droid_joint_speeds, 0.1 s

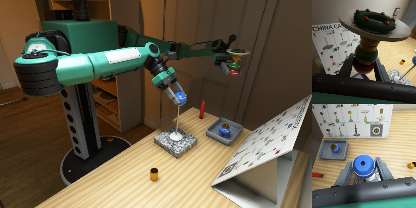R joints 92 34 -90 110 -132 80 -100, 673 -98 227, 70 1 -71, 1 -100 0, 54. L joints 71 38 -58 76 107 -40 -38, 816 144 295, 54 -79 -30, -83 -56 1, 45. Torso joints 609. Base. Camera 911 -691 541, -44 76 -48, 86 51 2

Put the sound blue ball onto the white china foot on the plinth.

[-0.12, 0.00, -0.07, -0.02, -0.14, -0.08, 0.05, 0.60, 0.00, 0.00, 0.00, -0.01, 0.00, 0.00, 0.00, 0.68, -0.001, 0.000, 0.000, 0.00]
